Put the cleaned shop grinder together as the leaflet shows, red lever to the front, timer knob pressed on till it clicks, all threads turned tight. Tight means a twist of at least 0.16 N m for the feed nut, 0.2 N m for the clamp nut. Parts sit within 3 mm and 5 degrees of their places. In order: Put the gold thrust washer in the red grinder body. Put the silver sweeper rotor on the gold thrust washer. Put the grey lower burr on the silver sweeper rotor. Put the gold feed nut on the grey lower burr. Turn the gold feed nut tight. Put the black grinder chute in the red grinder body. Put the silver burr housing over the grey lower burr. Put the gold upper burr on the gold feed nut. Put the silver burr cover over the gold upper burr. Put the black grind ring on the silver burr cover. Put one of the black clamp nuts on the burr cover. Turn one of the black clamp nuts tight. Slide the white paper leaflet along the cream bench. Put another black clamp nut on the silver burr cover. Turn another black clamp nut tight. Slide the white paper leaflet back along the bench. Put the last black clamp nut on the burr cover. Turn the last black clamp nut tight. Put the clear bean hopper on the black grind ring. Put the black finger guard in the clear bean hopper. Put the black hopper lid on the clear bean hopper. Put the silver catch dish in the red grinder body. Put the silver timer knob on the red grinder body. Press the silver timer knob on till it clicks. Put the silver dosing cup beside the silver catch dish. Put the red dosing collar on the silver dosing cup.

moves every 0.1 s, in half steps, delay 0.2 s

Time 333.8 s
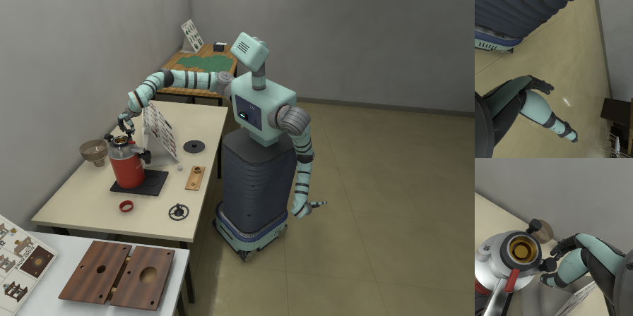C538 R384658497500600500412500548038t511514604i517565605m503564605e418617559 L632761486598493520506419442081t513510603i518411604m503410605e601696512

R504498502498430499500
R503498503498416499500
R501496503498412499500t501500500
R501496503498412499500
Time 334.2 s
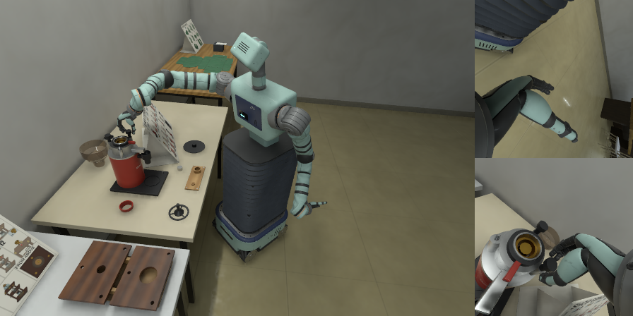C538 R384658497501600500401500513037t512515605i518563606m503564605e416625570 L632761486598493520506419442081t513510603i518411604m503410605e601696512

R502496501499414502500
R502498501497414501500
R502498501498418499500
R501496503498450499500
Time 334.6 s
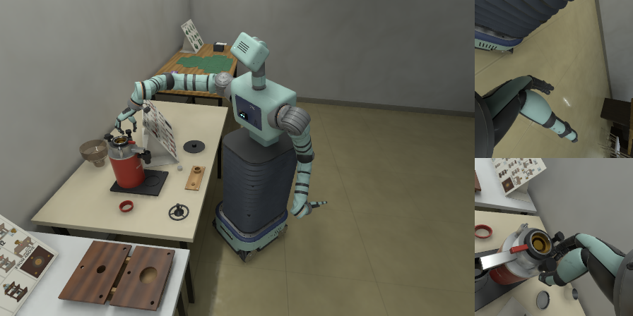C538 R384658497500600501414500449037t513515605i518563606m503564605e416632582 L632761486598493520506419442081t513510603i518411604m503410605e601696512

R502496501498484499500
hold
hold
hold
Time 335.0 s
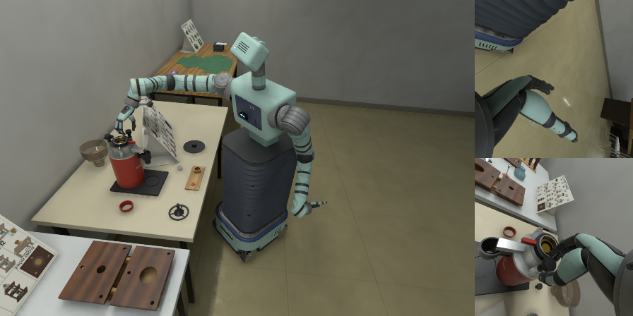C538 R384658497500600500434500425037t513515605i518563606m503564605e416633584 L632761486598493520506419442081t513510603i518411604m503410605e601696512

Rt500503500i500496500m500498501
Rt500509500i500491500m500492501
Rt500512500i500488500m500488500
Rt500511500i500494500m500489500
Rt500499500
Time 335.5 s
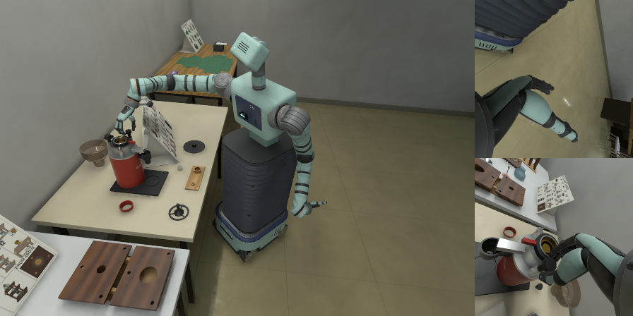C538 R384658497500600500434500425027t513519605i518558606m503560606e416633584 L632761486598493520506419442081t513510603i518411604m503410605e601696512

Rt501508498i500492498m500498499
Rt502523492i499482494m501493496
Rt504534485i499476490m501490495
Rt504535483i499476489m501489494
Rt504536483i500474489m500488495
